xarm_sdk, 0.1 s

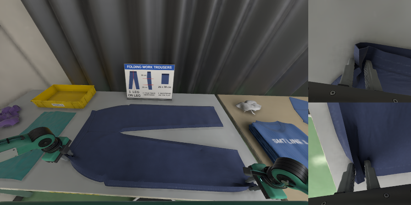R 236 -454 14, 0 0 -100, 100 -4 0, 19. L 365 478 15, 0 0 -100, 100 -5 0, 19. Base. Head 0 42. Camera 135 0 631, 74 0 -67, 0 -100 0
right.set_servo_cartesian([236.2, -454.2, 14.3, 179.9, 0.2, 87.9])
right.set_gripper_position(150)
left.set_servo_cartesian([364.6, 478.4, 14.9, 179.8, 0.0, 86.9])
left.set_gripper_position(150)
base.move(0.0, 0.0, 0.0)
head.move(-0.1, 42.0)

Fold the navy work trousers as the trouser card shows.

right.set_servo_cartesian([237.8, -454.2, 12.7, 179.9, 0.2, 87.9])
right.set_gripper_position(97)
left.set_servo_cartesian([365.2, 478.4, 13.1, 179.8, 0.1, 86.9])
left.set_gripper_position(97)
base.move(-0.2, 0.1, 0.0)
